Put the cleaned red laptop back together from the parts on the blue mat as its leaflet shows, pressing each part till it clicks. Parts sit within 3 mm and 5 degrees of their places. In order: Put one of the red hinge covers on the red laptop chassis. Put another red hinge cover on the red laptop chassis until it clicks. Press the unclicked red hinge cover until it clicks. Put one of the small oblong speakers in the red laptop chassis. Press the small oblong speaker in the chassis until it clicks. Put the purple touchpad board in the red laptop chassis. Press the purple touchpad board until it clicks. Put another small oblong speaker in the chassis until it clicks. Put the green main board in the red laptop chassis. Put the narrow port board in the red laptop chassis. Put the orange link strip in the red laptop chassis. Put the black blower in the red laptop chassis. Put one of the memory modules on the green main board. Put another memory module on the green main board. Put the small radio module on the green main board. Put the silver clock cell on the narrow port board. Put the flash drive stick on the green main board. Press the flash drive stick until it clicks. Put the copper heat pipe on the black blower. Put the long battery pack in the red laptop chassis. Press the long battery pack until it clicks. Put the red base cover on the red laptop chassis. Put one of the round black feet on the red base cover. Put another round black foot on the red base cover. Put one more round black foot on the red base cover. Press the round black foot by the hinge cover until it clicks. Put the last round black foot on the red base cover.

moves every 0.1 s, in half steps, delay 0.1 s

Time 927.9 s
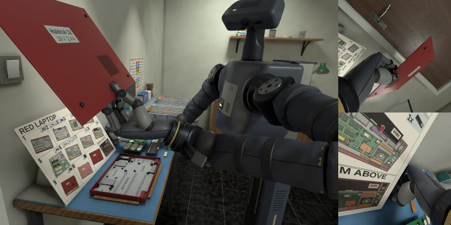C517 R424630509493600505419491557002t518530607i519553608m507543574r490540566l479539560e523596521 L473520346450414509586450505000t515459624i522447625m503449625r488452618l472447608e577530297

Rt500507498i500498498m500500498r500501498l500500498
Rt501509497i501496497m500500497r500500497l500500497
Rm500500497r500500497
Rt500504498m500500497r500500497l501500497
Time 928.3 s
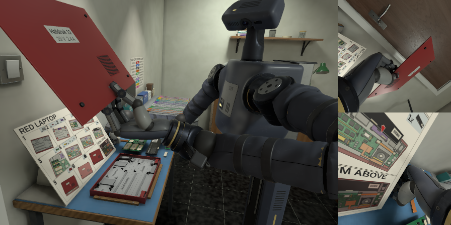C517 R424630509493600505419491557000t518537605i520550605m507543571r490540564l479539557e523596521 L473520346450414509586450505000t515459624i522447625m503449625r488452618l472447608e577530297

Rt500504499i500497499m500500497r500500497
Rt500500501i500500501m500500497r500500497l501501498
Rt500500501m500500497r500500497l500500498
Ri500499500m500501498r500501498l500501499
Rt500502500i500498500m500501500r500501500
Rt500503499i500497499
Rt500499500i500502500m500500502r500500501l500500502
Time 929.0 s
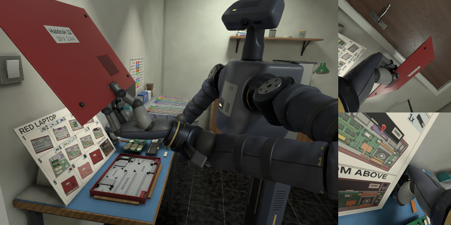C517 R424630509493600505419491557000t518538605i519550607m507544567r490541560l479541554e523596521 L473520346450414509586450505000t515459624i522447625m503449625r488452618l472447608e577530297

Rt499492501i498512501m499501503r500500504l500499504
Rt499487502i497519501m499501504r500499504
Rt500487503i498518501r499500505l500499504 Lm502512493r501505498
Ri498513500m500500502r499501504l500500502
Rt500497499i499508500m500500502r500500503
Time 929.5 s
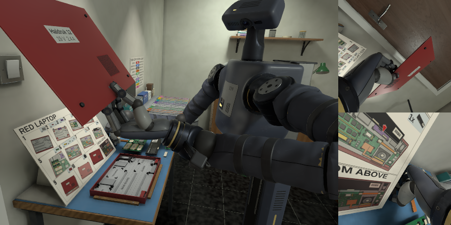C517 R424630509493600505419491557013t517527607i517567607m506545571r490540564l479539558e523596521 L473520346450414509586450505000t515459624i522447625m503449625r488452618l472447608e577530297

Ri500502500m500499503r500500503
Ri500497500
Rr500501502
R499500504
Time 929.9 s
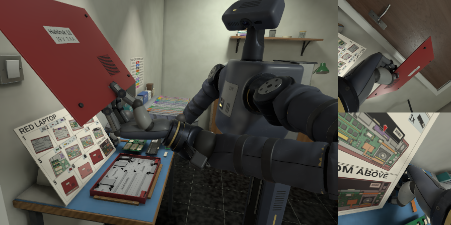C517 R424630509493600505419491557018t517524606i517571607m506544574r490539566l478540559e523596521 L473520346450414509586450505000t515459624i522447625m503449625r488452618l472447608e577530297

R499488504
R499476504r500501501
R500472503r500500499
R503476500e496492509
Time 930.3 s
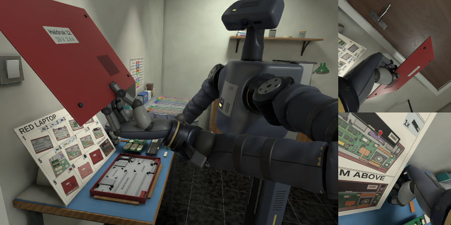C517 R424627509493600505419491558018t517524606i517570607m506544574r490540568l479540559e523595521 L473520346450414509586450505000t515459624i522447625m503449625r488452618l472447608e577530297

R501486498
Rr500500499
hold
hold
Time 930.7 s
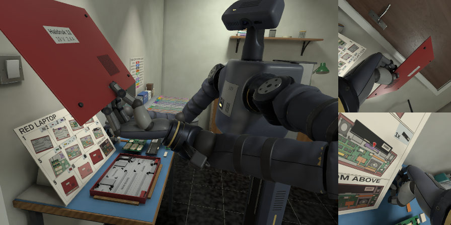C517 R424624509493600505419492558017t517524606i517570607m506544574r490540566l479540559e522594522 L473520346450414509586450505000t515459624i522447625m503449625r488452618l472447608e577530297

hold
R505480504t499495500i499504500
R514462508500498500500t499490502i499509501
R534450521498494499500 Lt500461476i497522488m502513493r501505497
R554450534497488498500i499505501
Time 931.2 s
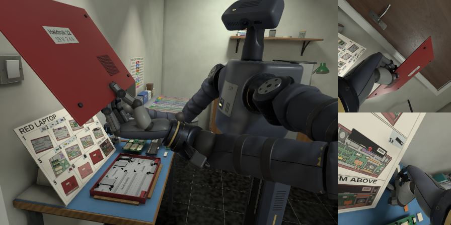C517 R427619511493600505418492557027t516517607i516576608m506544574r490540566l479540559e524594526 L473520346450414509586450505000t515459624i522447625m503449625r488452618l472447608e577530297

R572458545497486498500
R581468552498484496500
R587480554498482496500
R587488554498482496500e595472573
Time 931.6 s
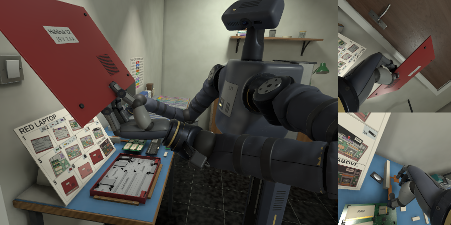C517 R442610521494600502412494547032t516514608i516579609m506544574r490540566l479540559e539591541 L473520346450414509586450505000t516459624i522447624m507449625r488453618l472447608e577530297

R589496555498482496500e600466566
R589504555498482496500
R588512552499482494500
R585518550499482494500
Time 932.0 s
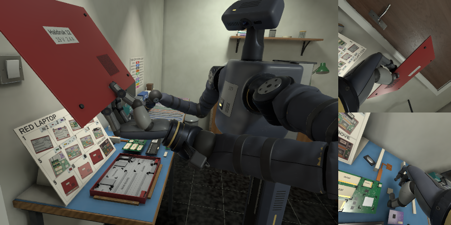C517 R459610532496600501407496536032t516514608i516579609m506544574r490540566l479540559e556586552 L473520346450414509586450505000t516459624i522447624m507449625r488453618l472447608e577531297

R579530548498482496500
R570542543500486497500
R553550533500490497500
R531552521500494497500
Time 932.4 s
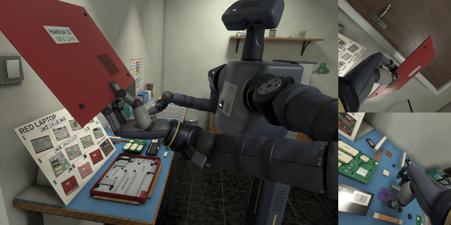C517 R476616543499600500403499523032t516514608i516579609m506544574r490540566l479540559e578580555 L473520346450414509586450505000t516459624i522447624m507449625r488453618l472447608e577530297

R514542511
R506528502
R503516500
hold
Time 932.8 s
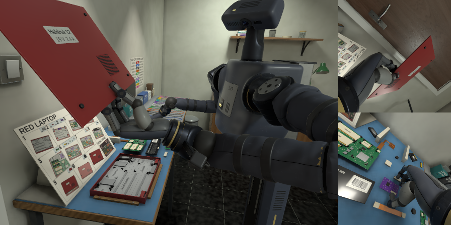C517 R481625546500600500402500521032t516514608i516579609m506544574r490540566l479540559e584581553 L473520346450414509586450505000t516459624i522447624m507449625r488453618l472447608e577530297

Lt501461476i498521489m498514492r501506497
hold
hold
R497508500500498500500 Li499522488m500512493
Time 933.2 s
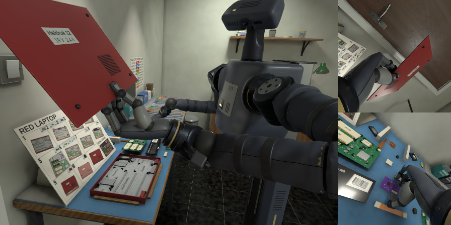C517 R481625546500600500402500521032t516514608i516579609m506544574r490540566l479540559e584581553 L473520346450414509586450505000t515459624i520447625m504450625r488455617l472447608e577530297

R497518500
R499520502
R500516500 Li498521489m497514491r502505498
hold
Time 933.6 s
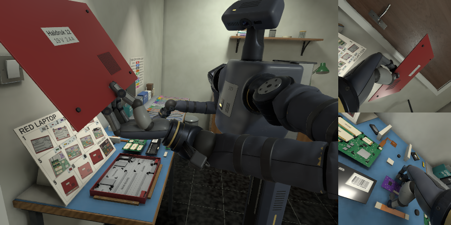C517 R480629546500600500402500520032t516514608i516579609m506544574r490540566l479540559e584582552 L473520346450414509586450505000t517460624i521447624m508450625r488455617l472447608e577530297

R500502500
Lm499513493r500502498
hold
Rt500504499i500496499
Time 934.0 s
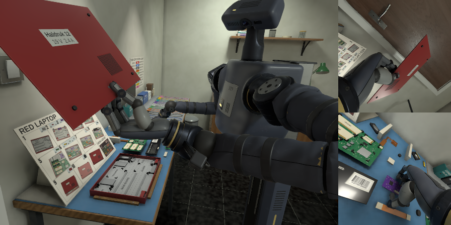C517 R480629546500600500402500520032t516514608i516579609m506544574r490540566l479540559e584582552 L473520346450414509586450505000t516459624i521447625m505450624r490455617l472447608e577530297

Rt501505499i501495499 Lm501511494
hold
Ri501495500
Rt500504499i500495500 Lt500460475i498522488m503509495r500502499
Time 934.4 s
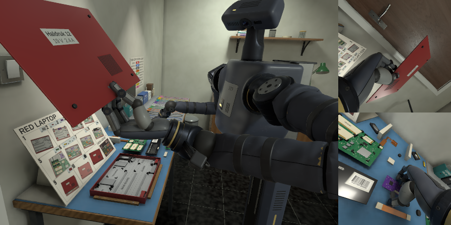C517 R480629546500600500402500520025t517519607i516574608m506544574r490540566l479540559e584582552 L473520346450414509586450505000t516459624i521447625m502451625r489455617l472447608e577530297

Ri500495500
Ri501495500
Rt500499500i501498499
Rt500502499i501496498m500500498r500500498l500500499 Lm502511493
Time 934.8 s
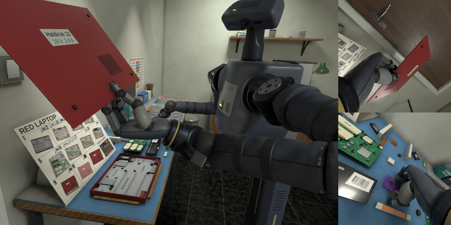C517 R480629546500600500402500520022t517520607i517570609m506544574r490540566l479540559e584582552 L473520346450414509586450505000t516459624i521447625m503450625r489454617l472447608e577530297

Rt500504499i500495498m500500497r500500497l501500497
Ri500494498m500500497r500500497
Rt500505498m500500497r500500497l501501498 Lt500461476m503509495
Rm500500497r500500497l500500498
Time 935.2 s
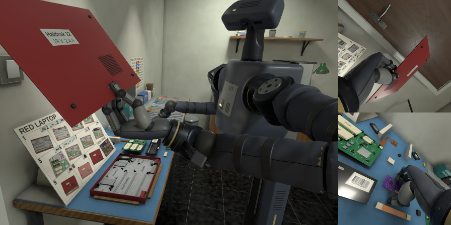C517 R480629546500600500402500520021t517521607i517570608m506544571r490540563l479540557e584582552 L473520346450414509586450505000t515459624i521447625m502451624r489455617l472447608e577530297

Rm500500497r500500497l500500498
Lm502511494
R500498500m500500497r500500497l500501498
R500490500
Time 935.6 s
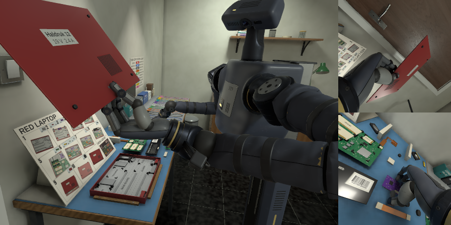C517 R480629546500600500402500520021t517521607i517571608m506544568r490540560l479540554e584582552 L473520346450414509586450505000t516459624i521447625m503450625r489454617l472447608e577530297

R500478497m500500497r500501497l500501498
R495472481502498501500
R488470463500498503500m500500497l500501498
R479472439500500503500m500501498r499501499
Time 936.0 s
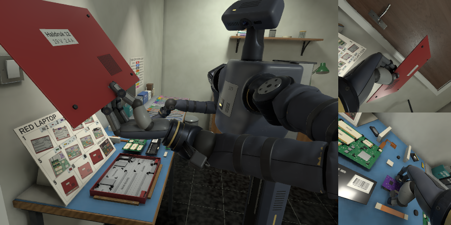C517 R480626545499600500402499520021t517521607i517571608m506544565r490541557l478541552e583581552 L473520346450414509586450505000t516459624i521447625m504450625r489454617l472447608e577530297

R474478419502500504500
R470484411501498506500
R468486407501498506500i501493497r500502499
R469488406501500506500 Lt499460475r500502499
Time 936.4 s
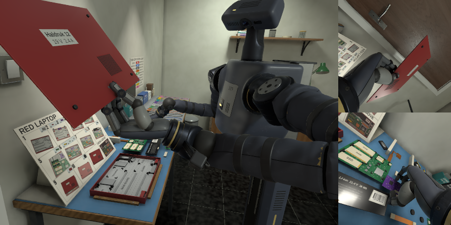C517 R475621528496600501402496519022t517521607i517571608m506545563r490541556l478542551e576587549 L473520346450414509586450505000t516459624i521447625m504450625r489454617l472447608e577530297

R469492406501500506500
R467494405501498506500
R467496405501498506500
R469496406501498506500
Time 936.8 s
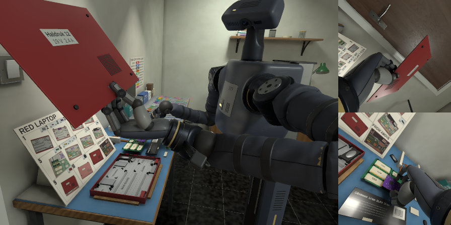C517 R467618504492600502402491518022t517521607i517571608m506545563r490543556l478542551e560599536 L473520346450414509586450505000t515459624i521447625m504450625r488454617l472447608e577530297

R469498406501498506500
R469498406501498506500
R469500406501498506500
R469500406501500506500
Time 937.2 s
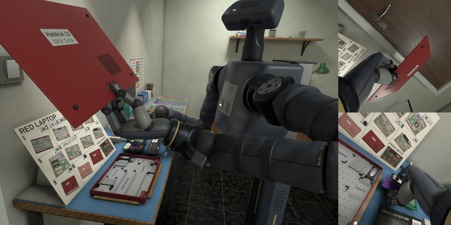C517 R461618483487599503402487517022t517521607i517571608m506545563r490543556l478542551e549606520 L473520346450414509586450505000t515459624i521447625m504450625r488454617l472447608e577530297

R469502406501500506500e454514432
R469504406501498506500e457508434
R469504406500498507500e451500445
R471506410e444490462
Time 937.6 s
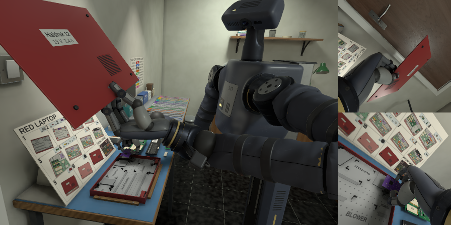C517 R455619465484599503403484516022t517521607i517571608m506545563r490543556l478542551e542608509 L473520346450414509586450505000t515459624i521447625m504450625r488454617l472447608e577531297

R473510417499498504500e438482475
R476512429499498504500e441478488
R483514447499500504500e457484487
R490518470
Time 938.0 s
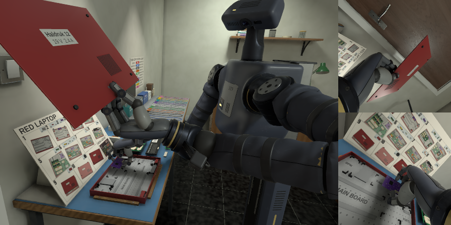C517 R449621444480598504403480516022t517521607i517571608m506545563r490543556l478542551e528604501 L473520346450414509586450505000t515459624i521447625m504450625r488454617l472447608e577530297

R497520488
R501512498
hold
Rt498504498
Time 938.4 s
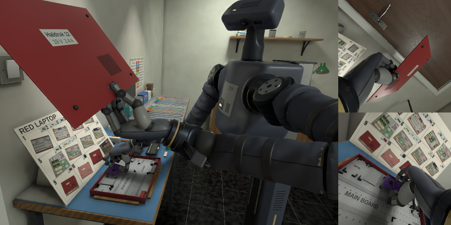C517 R448624441479598503404479516022t517521607i517571608m506545563r490543556l478542551e528604500 L473520346450414509586450505000t515459624i521447625m504450625r488454617l472447608e577531297

R500500500
hold
hold
R500500500503502500500 Lt499460475r501501500
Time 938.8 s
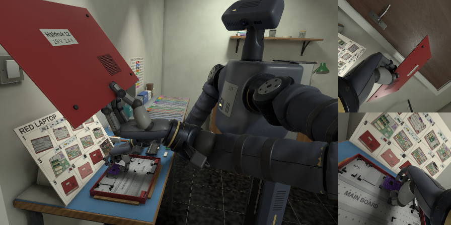C517 R448624442479598503404479516022t516521607i517571608m506545563r490543556l478542551e528604500 L473520346450414509586450505000t515459624i521447625m504450625r488454617l472447608e577531297

R499502502506502499500
R499504502507502500500
R499504502506504502500
R499504502506504502500
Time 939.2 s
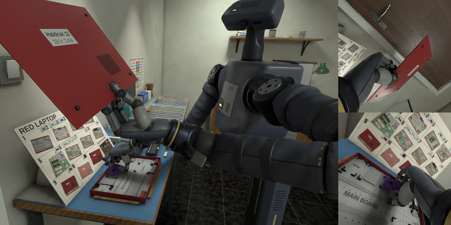C517 R448625442479598507404478517022t516521607i517571608m506545563r490543556l478542551e527604499 L473520346450414509586450505000t515459624i521447625m504450625r489453618l472447608e577531297

R500506500504504501500
R500508500
R500510500
hold
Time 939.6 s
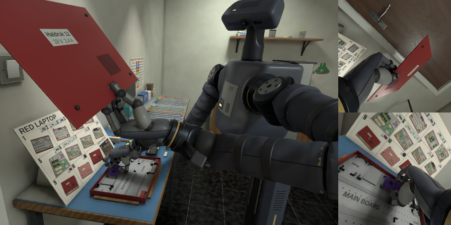C517 R448626442479597510404477518022t516521607i517571608m506545563r490543556l478542551e527604498 L473520346450414509586450505000t515459624i521447625m504450625r489453618l472447608e577531297

hold
hold
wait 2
Rt500502500i501496499
Rt501500500i500499500
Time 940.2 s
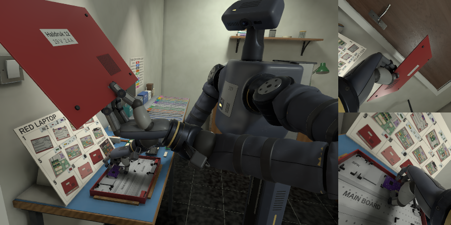C517 R448627442479597510404477518022t516521607i517571608m506545563r490543556l478542551e528604498 L473520346450414509586450505000t515459624i521447625m504450625r489453618l472447608e577531297

Rt500498500i500502500
Rt499497500i499503500
Rt499496500i500505500
Rt498495501i499506500m500499503r500499502l500499501
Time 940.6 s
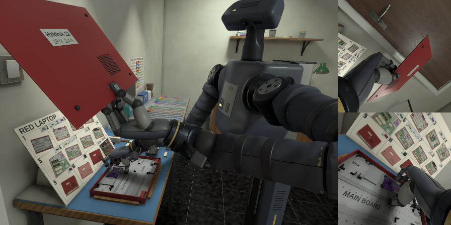C517 R448627442479597510404477518026t516518607i516574609m506545563r490543556l478542551e528604498 L473520346450414509586450505000t515459624i521447625m504450625r489453618l472447608e577531297

Rt500497500i500504499m500499507r500496503l501497503
Rm500498507r500499505l500499504
Rt500501499m500500506r500499504l500499503
Rt501501500m500500505r500501505l500501504
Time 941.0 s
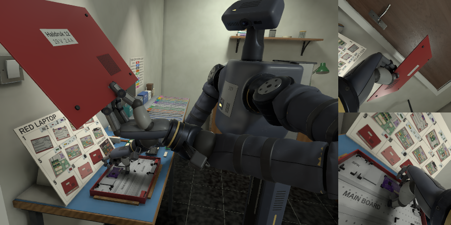C517 R448627442479597510404477518030t515515607i516578608m506543570r490541560l478540555e528604498 L473520346450414509586450505000t515459624i521447625m504450625r489453618l472447608e577531297

R500496500r500499505l501499504
R500490500t501500500l501499504
R500488500r500500502
R500492500r500500501
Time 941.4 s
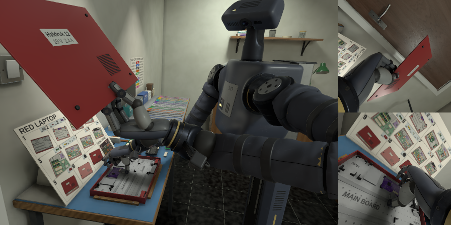C517 R448626442478597510404477518029t516516607i516578608m506543574r490540565l479539559e527604498 L473520346450414509586450505000t515459624i521447625m504450625r489453618l472447608e577531297

hold
hold
R502500501
R502500501500496497500t500505499i500495500
R503500500497488490500
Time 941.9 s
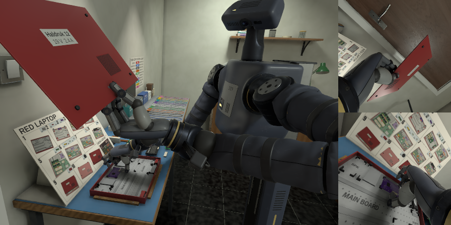C517 R448625442479597510404477518029t516516607i516578608m506543574r490540566l479539559e527604498 L473520346450414509586450505000t515459624i521447625m504450625r489453618l472447608e577531297

R503500500497484488500t500505500i500495500
R502500501496486489500i501495500
R502500501494490491500t501502500i501495500
R502500501496490492500i501495500
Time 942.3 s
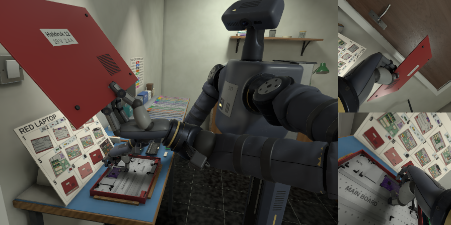C517 R449625442486599506401486508020t516522607i517571608m506543574r490540566l479539559e526603500 L473520346450414509586450505000t515459624i521447625m504450625r489453618l472447608e577531297

R502500501498490493500t500502500i500495500
R503502500498492493500t500503500i500495500
R501502498498492493500t500504500i500495500
R500500500498492493500t501504500i501495500
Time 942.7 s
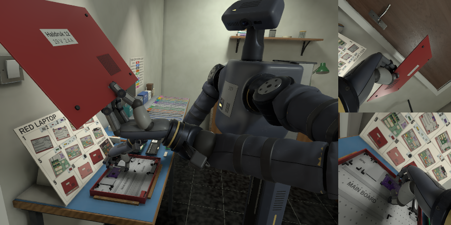C517 R449626441492600503400491502014t517525607i518565608m506543574r490540566l479539559e525602502 L473520346450414509586450505000t515459624i521447625m504450625r489453618l472447608e577531297

R502500501498492493500t501504500i501495500
R502500501498492493500t501504500i501495500
R502500501498492493500t500504500i500495500
R501500498498492493500t500504500i500495500
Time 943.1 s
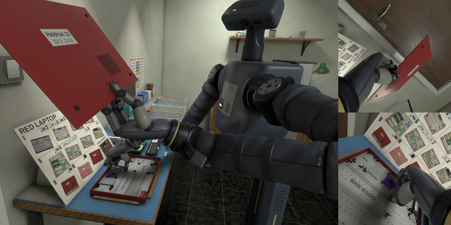C517 R450626442497600501400497495006t518530607i519559608m506543574r490540566l479539559e524602503 L473520346450414509586450505000t515459624i521447625m504450625r489453618l472447608e577531297

R501504498t500504500i501495500
R500512500500498497500t500504500i501495500
R502518501t500504500i501496500e501498506
R502514501t500504500
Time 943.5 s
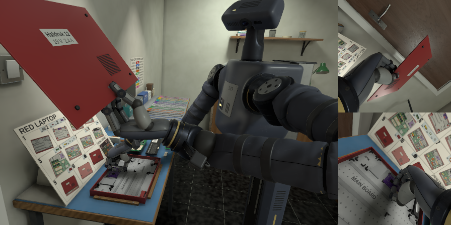C517 R450627441500600501400500492000t518534607i519554608m506543574r490540566l479539559e524602503 L473520346450414509586450505000t515459624i521447625m504450625r489453618l472447608e577531297

R500510500t500504500i500499500
R502514501t500504500
R502518501t500505500
R502520501t500505499
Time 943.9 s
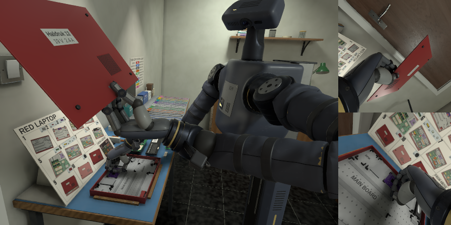C517 R450629441499600500400499492000t518538607i520551607m506543574r490540566l479539559e524601504 L473520346450414509586450505000t515459624i521447625m504450625r489453618l472447608e577530297

R503520502t501509494i501493496m500500499r500500499l500500499
Rt503518487i503484489m500500497r500500497l500500498
Rt504524481i505478483l501500497
R504518501t504523483m500500497r500500497l501501497
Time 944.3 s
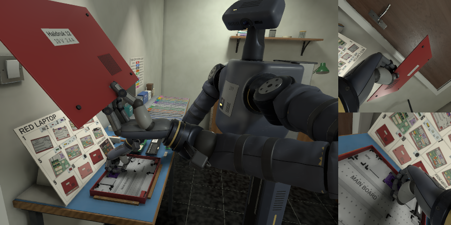C517 R449629441499600500400499492000t518541605i520551606m506544572r490540564l479539558e524601504 L473520346450414509586450505000t515459624i521447625m504450625r489453618l472447608e577530297

Rm500500497r500500497
R504512501t503520485i504481486r500500498l500500499
R504500501t502510493i502492494m500500501r500500501l500500501
R504486501t500496499i499506500r500501503l500499503
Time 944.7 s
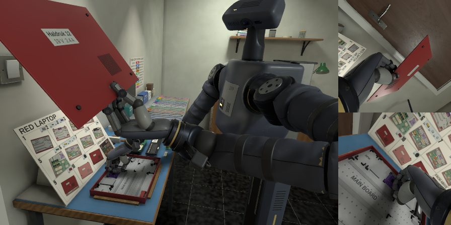C517 R449629441499600500400499492000t518541605i520550606m506544569r490540561l479540555e524601504 L473520346450414509586450505000t515459624i521447625m504450625r489453618l472447608e577530297

R502470501t500491501i498511501m500500502r500500504l500500504
R502466501m500500502r500500502l500500502
R502476501m500500502r500500502l500500501
R500486500m500500502l500500501
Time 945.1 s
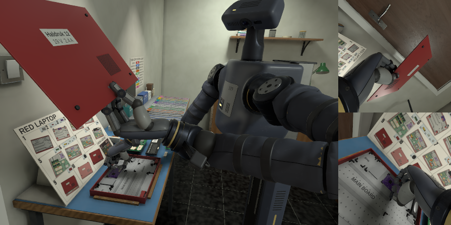C517 R450623441500600501400500492003t517533606i518561607m506543571r490540565l479539559e522601503 L473520346450414509586450505000t515459624i521447625m504450625r489453618l472447608e577530297

Rm500500502
Rm500500502
hold
hold
Rt500499501i499501502
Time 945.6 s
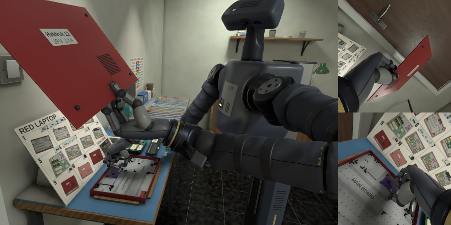C517 R450622441500600501400500492005t518532606i518562608m506543574r490540566l479539560e522600503 L473520346450414509586450505000t515459624i521447625m504450625r489453618l472447608e577530297

Rt501493508i498510511
Rt501480517i497526517
Rt499466516i497535513
Rt498466509i500529505
Rt498477501
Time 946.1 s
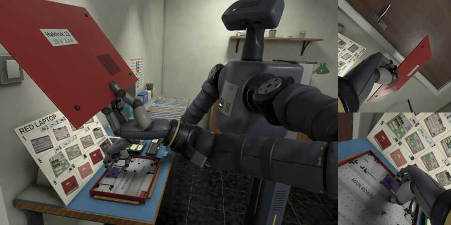C517 R450622441500600501400500492043t518505624i514585626m506543574r490541566l479539560e522600503 L473520346450414509586450505000t515459624i521447625m504450625r489453618l472447608e577530297

Rt498488498i501522496
Ri501524494
Ri502528492
Ri502531490
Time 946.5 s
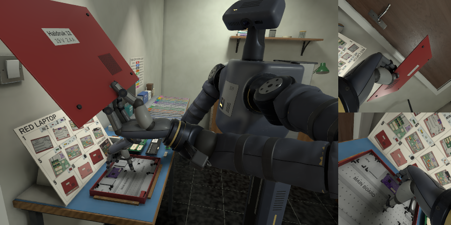C517 R451622441500600501400500492062t515488623i515588628m506543574r490541566l479539560e522600503 L473519346450414509586450505000t515459624i521447625m504450625r489453618l472447608e577530297

Ri503533488
R488492503t500513501i501507497
R485472503t500517502i500500498
R483448509499502502500t500515501i500498498
